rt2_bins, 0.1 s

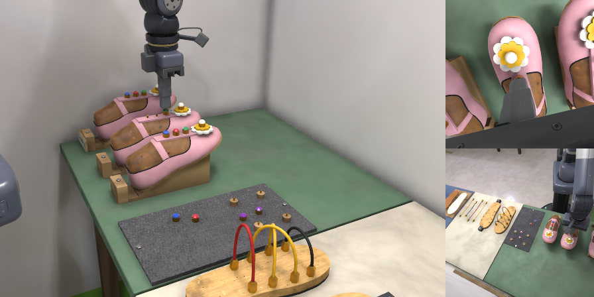R 526 -11 145, 1 0 -100, -27 -96 0, 0. Camera -65 -781 508, 64 63 -44, 71 -70 2

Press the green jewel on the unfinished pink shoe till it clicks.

0 128 128 125 128 128 128 255
